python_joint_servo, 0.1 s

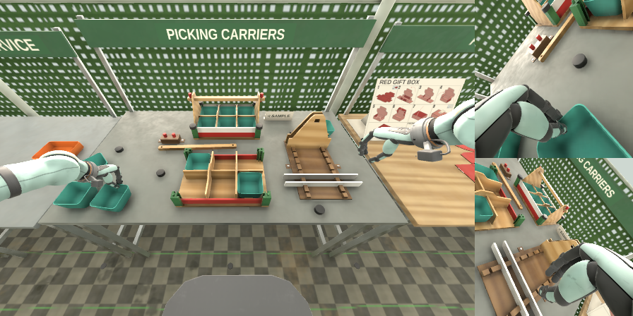R joints 77 110 -74 122 107 -48 27, 439 -362 243, 0 0 -100, 94 34 0, 15, tips 12 25 104, 18 53 105, 3 53 105. L joints 47 90 -66 99 86 -40 34, 466 446 54, -15 2 -99, -98 10 15, 0, tips 13 -32 105, 18 -43 106, 4 -44 105. Torso joints 254. Base. Head 0 42. Camera 135 0 578, 66 0 -75, 0 -100 0
right.servo_j([1.346, 1.914, -1.297, 2.132, 1.876, -0.842, 0.471])
right.gripper.move(0.015)
right.move_thumb(0.012, 0.025, 0.104)
right.move_index(0.018, 0.053, 0.105)
right.move_middle(0.003, 0.053, 0.105)
left.servo_j([0.814, 1.573, -1.155, 1.727, 1.508, -0.700, 0.601])
left.gripper.move(0.000)
left.move_thumb(0.013, -0.032, 0.105)
left.move_index(0.018, -0.043, 0.106)
left.move_middle(0.004, -0.044, 0.105)
torso.move(0.254)
base.move(0.000, 0.000, 0.000)
head.move(-0.001, 0.734)

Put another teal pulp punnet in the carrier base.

right.move_middle(0.003, 0.054, 0.105)
left.servo_j([0.839, 1.612, -1.139, 1.756, 1.564, -0.738, 0.591])
left.move_thumb(0.014, -0.038, 0.103)
left.move_index(0.017, -0.040, 0.105)
left.move_middle(0.004, -0.042, 0.104)
